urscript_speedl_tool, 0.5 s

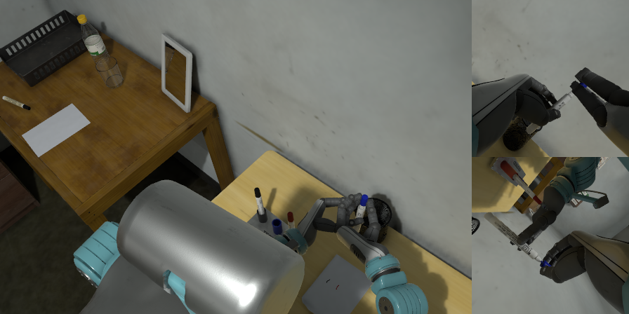R 138 845 514, 35 -5 94, -94 -4 35, 8, tips 16 35 124, 22 58 125, 5 58 125. L 131 917 526, 99 4 -10, -10 9 -99, 9, tips 16 -35 124, 22 -59 125, 3 -60 125. Base. Camera 1836, -12 78 62, 99 16 0

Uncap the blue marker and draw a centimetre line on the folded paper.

speedl(in_tool([-0.007, 0.000, 0.000, 0.00, 0.00, 0.00]), a=5) # right
rq_move(255) # right
set_thumb([-0.006, -0.019, 0.014]) # right
set_index([0.000, 0.011, 0.007]) # right
set_middle([-0.001, 0.007, 0.003]) # right
speedl(in_tool([-0.006, -0.001, 0.001, 0.00, 0.00, 0.00]), a=5) # left
rq_move(255) # left
set_thumb([-0.003, 0.021, 0.013]) # left
set_index([0.000, -0.011, 0.008]) # left
set_middle([0.000, -0.006, 0.002]) # left
set_base([0.000, 0.000, 0.000])
